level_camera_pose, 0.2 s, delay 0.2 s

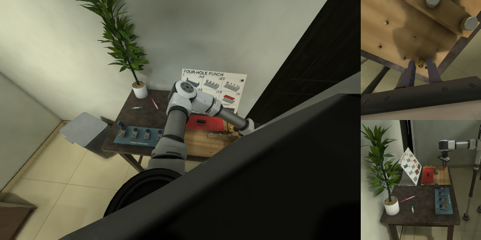R 329 674 272, -1 100 0, 82 0 58, 26. Camera 703, 0 80 60, 100 0 0
R582669318499600500582500558026

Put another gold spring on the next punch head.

R582669318500600500582500558007
